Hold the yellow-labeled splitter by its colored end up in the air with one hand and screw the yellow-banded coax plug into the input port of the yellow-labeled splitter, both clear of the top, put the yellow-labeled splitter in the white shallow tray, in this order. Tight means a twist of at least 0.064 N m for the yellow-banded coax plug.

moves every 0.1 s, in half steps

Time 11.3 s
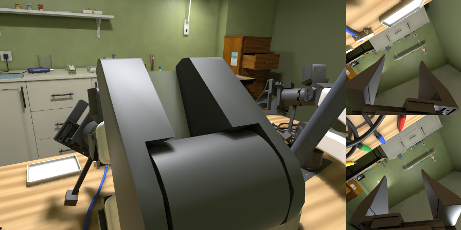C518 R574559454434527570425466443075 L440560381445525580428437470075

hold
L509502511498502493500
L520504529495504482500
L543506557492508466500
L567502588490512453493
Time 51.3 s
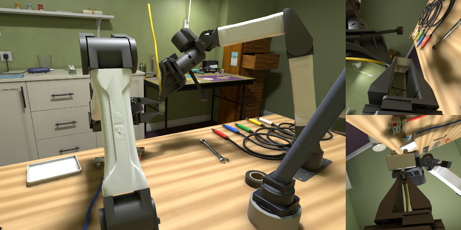C518 R489545437424557468527483405012 L492548430584501554510598482027

R483494520510632482500
R485502520510634482500
R489502522512636483500
R498502520511638485500
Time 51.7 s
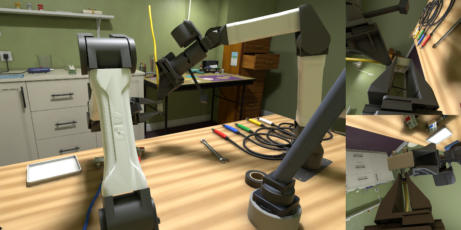C518 R488545438426565515472490405012 L491548430584501555511598482027

R502500520513638485500
R504500520515636486500
R505500516516624490500
R511502512514606494500
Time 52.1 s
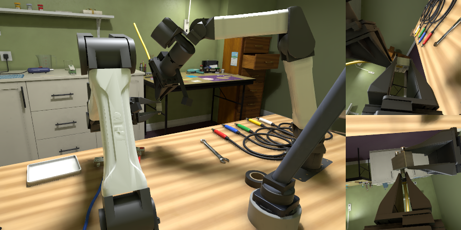C518 R487545440455569556424503435012 L490548431582501557511598482027

R514502509511578499500
hold
hold
R510504501501518503527
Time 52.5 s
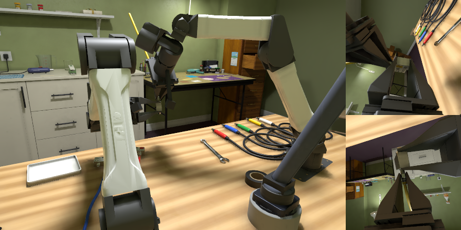C518 R488544441474567570408505460012 L491548432582501557511598482027

hold
hold
hold
R497504503502502501500
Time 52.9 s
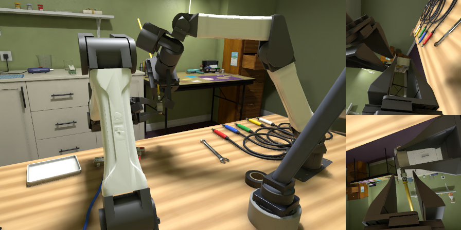C518 R489544441475567570407504463039 L491548431582501557511598482027

R494492505501486504500
R492482506499466510500
R491478503497438516500
R487464500495416523500
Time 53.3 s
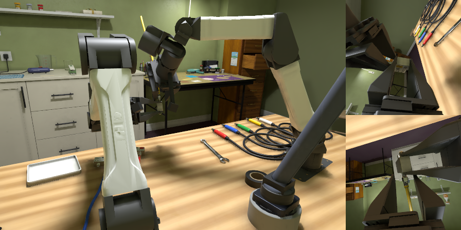C518 R490546441470568567410505456039 L491548431583501556511598482027

R480458498493400529500
R468458494496390532500
R457464489496384534500
R459468485497380535500
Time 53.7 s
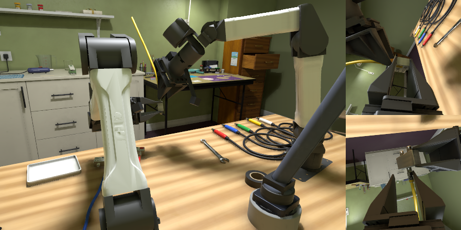C518 R492545442442567545434494425039 L492548431583501556511598482027

R460480481496378532500
R465492477494378532500
R473488473492378531500
R480484469490378531500
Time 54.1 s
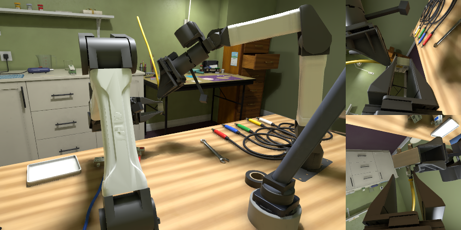C518 R489544443421561508478485404039 L492548431583501556511598482027

R487490467490378531500
R490496465488378532500
R499498464487388529500
R507502464486404525500
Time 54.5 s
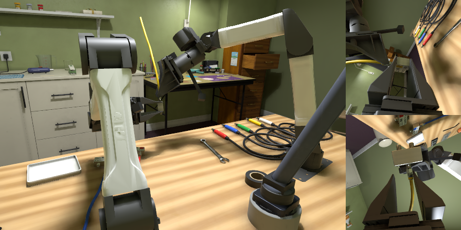C518 R486544443421551466529481406039 L492548431583501556511598482027

R511504466488430519500
R515506471490454512500
hold
R510498482
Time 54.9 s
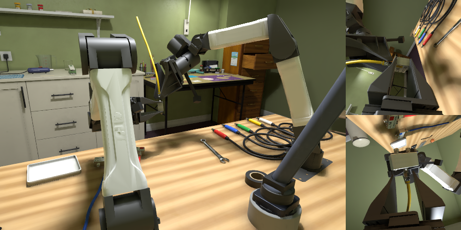C518 R487545440430544444553481418039 L492548431583501556511598482027

hold
R502498494
R507498485497494501500
R514496475498492499470
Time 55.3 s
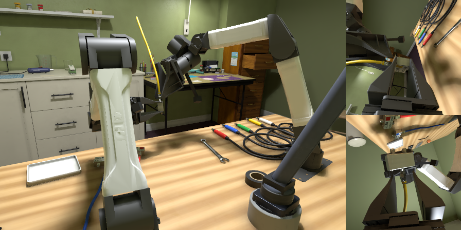C518 R488544439431543442556481419039 L492548431583501556511598482027

R517496474
hold
R515494478
R514494481498498499500
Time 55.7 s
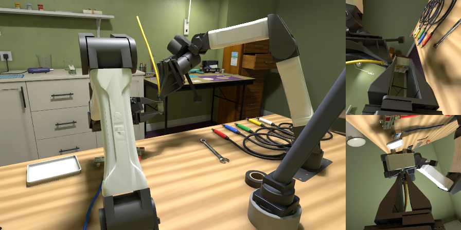C518 R488544438432543441557482420012 L492548431583501555511598482027

R508494488501518496500
R504494495506540495500
R498492499507570490500
R494492505509596484500
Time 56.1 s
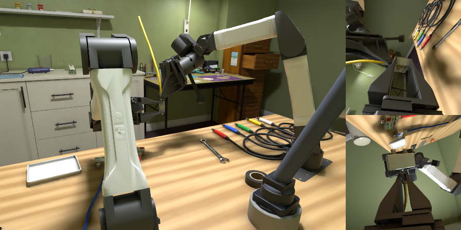C518 R489544437426545450548483414012 L492548430584501554510598482027

R489492507510614482500
R488492511508624482500
R488498513506628481500
R488504513507630479500
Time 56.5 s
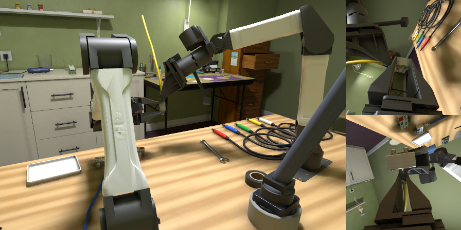C518 R489545437417556493500488401011 L493548430585501553510598482027

R493504515509630480500
R500504513510632480500
R505502512510632482500
R507500511513630485500
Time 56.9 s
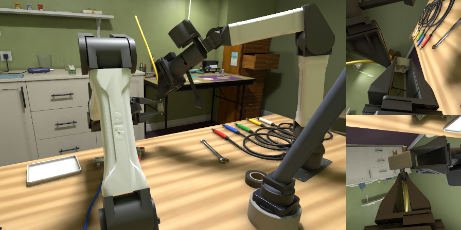C518 R487545438434563540446497416011 L491548430584501554510598482027

R512500508514618488500
R515502505513602492500
R516502501509574497500
hold
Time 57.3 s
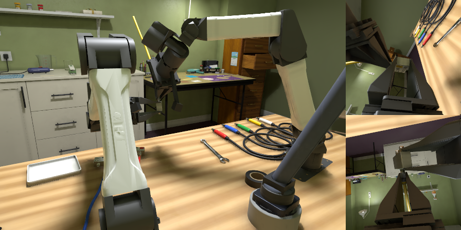C518 R487544440466563570413508451011 L491548431583501556511598483027

hold
R512506495499516502528
hold
hold
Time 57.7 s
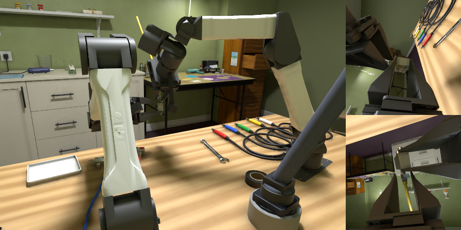C518 R489544440473562573408506460039 L492548431583501555511598483027

R499504497
R497502497502500501500
R494490498498484506500
R490480499494464511500
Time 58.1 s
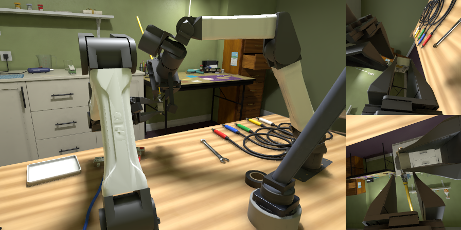C518 R489545440472562573409506460039 L492548431583501555511598483027

R490476499493438517500
R485464495489416522500
R479462493490400526500
R468464490491390529500
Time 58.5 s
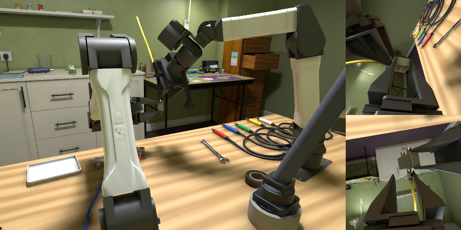C518 R493545441450565557424499435039 L492548431584501555511598482027

R459470485492382531500
R460470481494380532500
R458472480494378534500
R459474477494376534500
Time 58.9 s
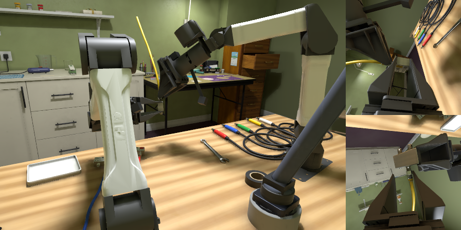C518 R490544443425561523462488408039 L492548431583501555511598483027

R470480470490376531500
R485490462488376526500
R492504458486376523500
R499508458485378522500
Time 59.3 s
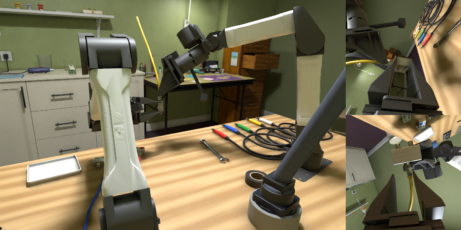C518 R487543442417553481512482402039 L492548431583501555511598483027

R507508458485388522500
R513506460485404520500
R516504461486428517500
hold
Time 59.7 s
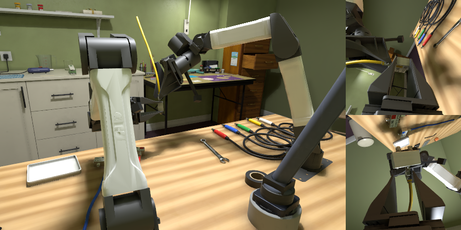C518 R486544440428545447551481416039 L492548431583501555511598483027

hold
R512498481
R506496489
R509494486497492501500
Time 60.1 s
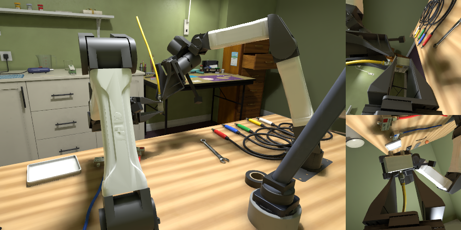C518 R488544437432543440557480421039 L492548431583501555511598483027

R513492479497492501500
R514492475
R514492475497494501471
R514490477
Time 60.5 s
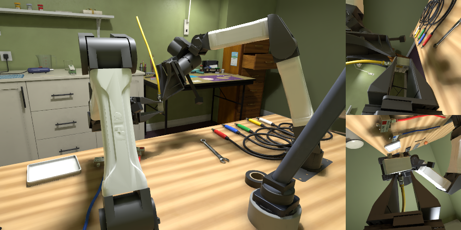C518 R489545436433544440558480421019 L492548430584501554511598483027

R511488478497494501500
hold
R512484474496494501497
hold
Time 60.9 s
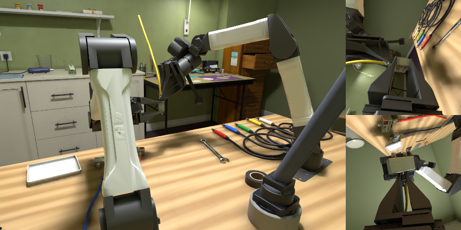C518 R489545436433544440558480421012 L492548430584501553510598482027

R512486476496498499500
R505484483501516498500
R501484490504540495500
R498484493507568490500
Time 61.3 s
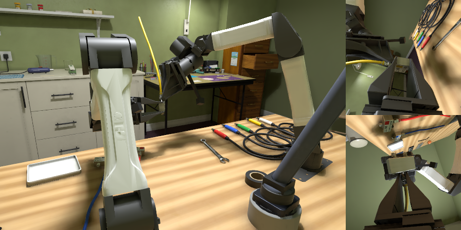C518 R490545436429545446552481417012 L492548430585501553510598482027

R493482496509594486500
R489482501507610485500
R487482502507620485500
R487490507505626483500
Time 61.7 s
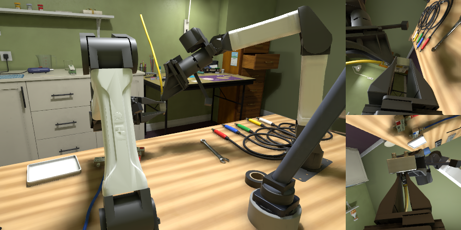C518 R490546436418555485508486401012 L493548429586500552510598483027

R487496507506628481500
R491498508507630483500
R498496508509630484500
R502496507511630485500
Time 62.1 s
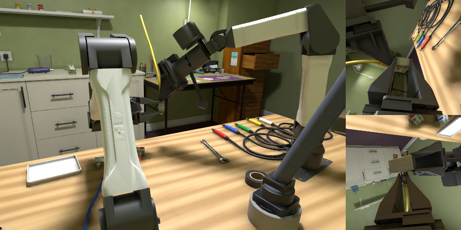C518 R489546437430563533453495412012 L492548429585500552510598483027

R504494508512628487500
R506494506514618490500
R510496503513602493500
R513496500509574499500
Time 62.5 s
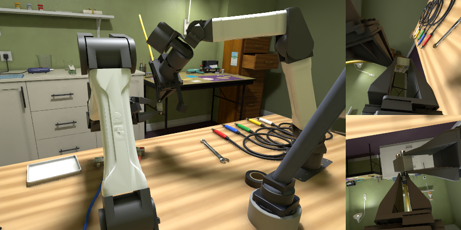C518 R488545438462564567416506447012 L491548430584500555510598483027

hold
hold
R511498493501514504527
hold
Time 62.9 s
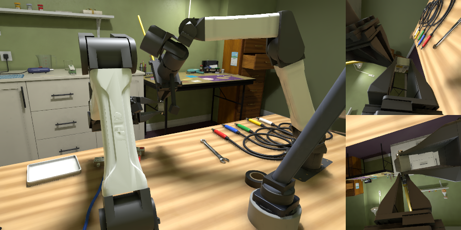C518 R490545438471562573409505459022 L492548430584501554510598483027

hold
hold
R497498495499498502500
R495488496496484507500
R490476497492464512500
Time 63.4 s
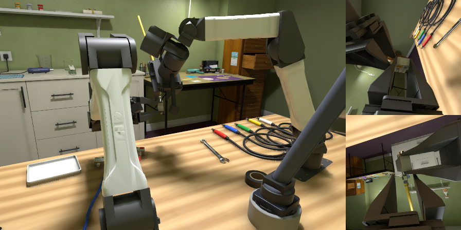C518 R490545439471562573409505460039 L492548431584501555510598483027

R491474495490438518500
R488472490487414521500
R481470488488398524500
R466468487491388529500
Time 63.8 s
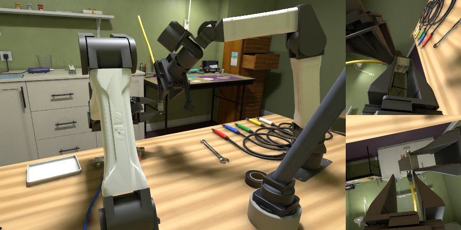C518 R494545439452565559422499438039 L492548431584501555510598483027

R457470482492382531500
R459474477494378532500
R463488472493376529500
R468496467489376528500
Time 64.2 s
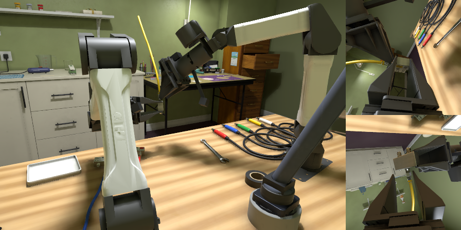C518 R491545441426562526458488410039 L492548431583501555510598483027

R478492464489376528500
R485488462487376527500
R490494459486376525500
R494492460486378525500
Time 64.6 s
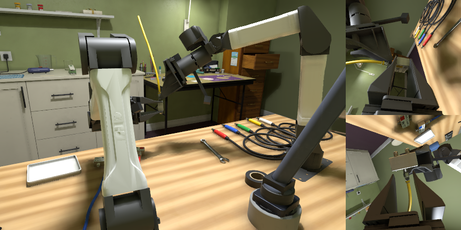C518 R489545440418555483507481402039 L492548431583501555510598483027

R504492461486388525500
R513500460485404522500
R520506462484430516500
hold
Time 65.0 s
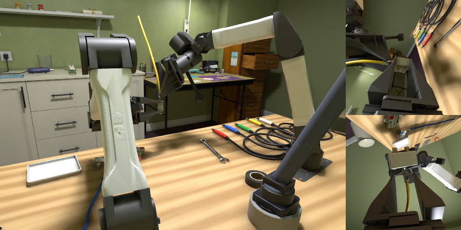C518 R487544439428546447550481416039 L492548431583501555510598483027

R519504472490472505500
hold
hold
R496496499
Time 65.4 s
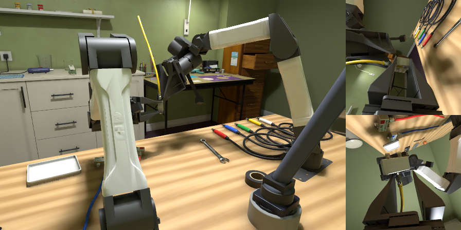C518 R490544436433543439559479422039 L492548431583501555510598483027

R492494504499496504471
hold
R496494501
R497492497496496501497
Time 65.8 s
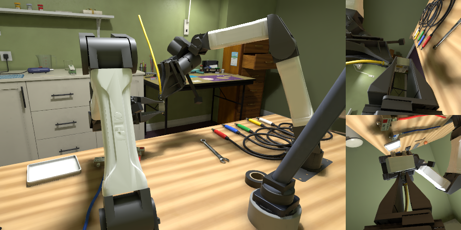C518 R489544437433543439559481422012 L492548430584500554510598483027

hold
R497492495496496501497
R497492495497500501497
R495488494502518501500
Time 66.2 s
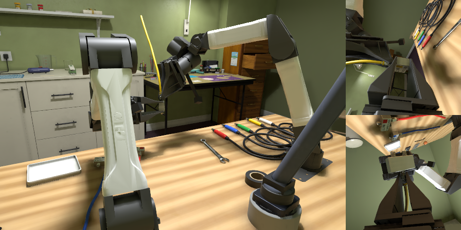C518 R489544437434543439559480422012 L492548430584500554510598483027

R495484496504540499500
R494484498508572494500
R494482500510596488500
R488480505509614486500
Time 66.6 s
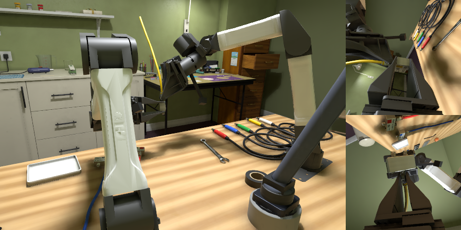C518 R490545436424547456541483410012 L493548430585500552510598483027

R484480510507624485500
R484488512505630485500
R486494512505634483500
R490496512507634485500
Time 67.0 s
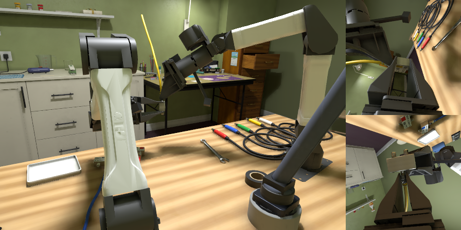C518 R489545437418558504487488401012 L492548429585500552510598483027

R496496511509636486500
R501494511511634487500
R503494511512632489500
R505494510513622493500
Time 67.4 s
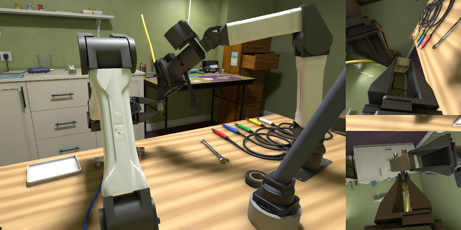C518 R488545438441563550435499424012 L491548430584500554510598483027

R511494506511604497500
R512494502508576500500
R513496498505550504500
hold
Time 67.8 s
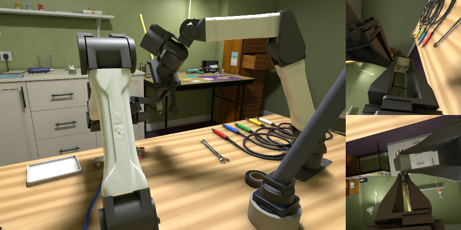C518 R488544439468561573410506456012 L491548431583500555510598484027

R510496495501516504527
hold
hold
R498498499
